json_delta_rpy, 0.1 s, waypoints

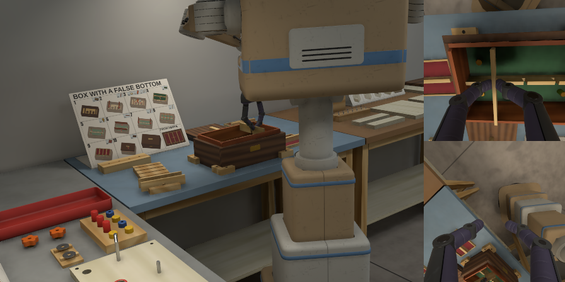R 292 -237 1073, 0 0 -100, -99 16 0, 34, tips 0 -25 146, 0 25 147. L 377 138 933, 4 -4 -100, -52 85 -6, 0, tips 0 8 145, 0 -8 146. Base. Camera -1376 326 1381, 96 -2 -27, -4 -100 -7

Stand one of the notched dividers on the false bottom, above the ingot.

{"right": {"position": {"x": -0.1, "y": 0.4, "z": 0.1}, "thumb": {"thumb_x": 0.0, "thumb_y": -1.8, "thumb_z": 0.5}, "index": {"index_x": 0.0, "index_y": 0.8, "index_z": 0.1}}, "left": {"position": {"x": -0.6, "y": -0.3, "z": -7.4}, "rotation": {"roll": 0.0, "pitch": 0.0, "yaw": -0.3}, "thumb": {"thumb_x": 0.0, "thumb_y": -26.2, "thumb_z": -16.7}, "index": {"index_x": 0.0, "index_y": 40.0, "index_z": -28.9}}, "base": {"forward": 0.1, "left": 0.2, "turn_left": 0.0}}
